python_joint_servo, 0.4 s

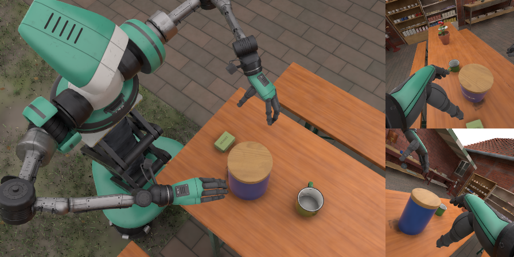R joints 136 48 -131 113 -135 0 -110, 556 -24 237, 25 48 -84, 59 61 52, 96, tips 15 -12 123, 21 104 125, 4 106 125, -12 107 122, -28 103 103. L joints -26 102 51 114 96 -57 48, 522 264 285, 2 -39 -92, -100 -8 1, 96, tips 15 13 123, 21 -106 124, 4 -106 126, -13 -107 121, -28 -104 102. Torso joints 194. Camera 901 -324 1446, -38 31 -87, 75 65 -9
right.servo_j([2.365, 0.832, -2.290, 1.966, -2.359, 0.005, -1.926])
right.gripper.move(0.096)
right.move_thumb(0.015, -0.012, 0.123)
right.move_index(0.021, 0.104, 0.125)
right.move_middle(0.004, 0.106, 0.125)
right.move_ring(-0.012, 0.107, 0.122)
right.move_little(-0.028, 0.103, 0.103)
left.servo_j([-0.446, 1.777, 0.889, 1.997, 1.679, -0.995, 0.843])
left.gripper.move(0.096)
left.move_thumb(0.015, 0.013, 0.123)
left.move_index(0.021, -0.106, 0.124)
left.move_middle(0.004, -0.106, 0.126)
left.move_ring(-0.013, -0.107, 0.121)
left.move_little(-0.028, -0.104, 0.102)
torso.move(0.194)

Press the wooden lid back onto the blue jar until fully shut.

finish()
